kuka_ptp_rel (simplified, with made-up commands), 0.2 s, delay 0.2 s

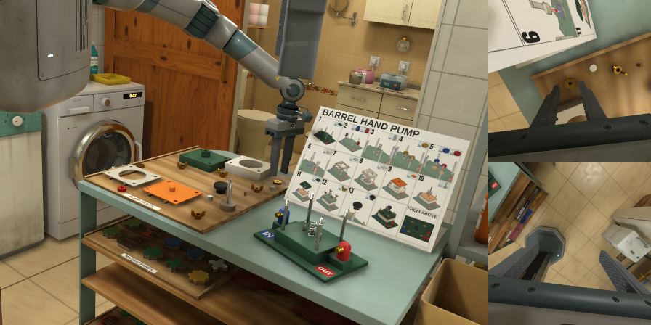R joints 125 58 -98 126 -62 97 -112, 436 -288 496, 0 0 -100, 0 -100 0, 128. L joints 64 71 -95 68 -86 59 -48, 509 687 50, -1 -1 -100, -69 -72 1, 40. Torso joints 904. Camera 411 -687 530, -1 95 -32, 99 5 11

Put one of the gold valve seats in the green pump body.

R: PTP_REL {A1 -0.03, A2 -0.04, A3 -0.02, A4 -0.08, A5 -0.03, A6 0.00, A7 -0.05}
L: PTP_REL {A1 -0.01, A2 -0.06, A3 0.02, A4 -0.10, A5 0.01, A6 0.03, A7 -0.04}
